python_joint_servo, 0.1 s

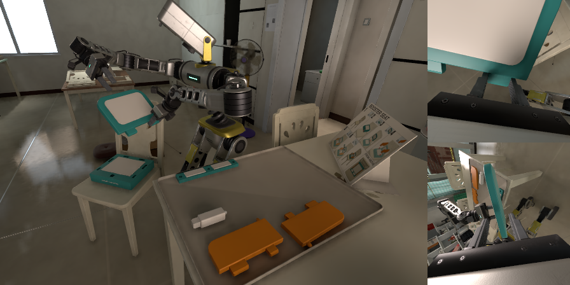R joints 99 38 -79 73 137 -93 -157, 466 -102 1121, -28 67 -69, 26 -63 -73, 44. L joints 96 53 -100 139 69 -42 -152, 341 29 966, 27 -65 -71, -92 -38 0, 43. Torso joints 375. Base. Camera 697 913 1335, -55 -70 -46, -79 61 2
right.servo_j([1.733, 0.656, -1.372, 1.277, 2.397, -1.624, -2.742])
right.gripper.move(0.044)
left.servo_j([1.676, 0.930, -1.746, 2.430, 1.204, -0.734, -2.659])
left.gripper.move(0.043)
torso.move(0.375)
base.move(0.000, 0.000, 0.000)

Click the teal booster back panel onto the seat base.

right.servo_j([1.668, 0.659, -1.331, 1.353, 2.357, -1.563, -2.707])
left.servo_j([1.673, 0.933, -1.747, 2.434, 1.192, -0.732, -2.655])
left.gripper.move(0.033)
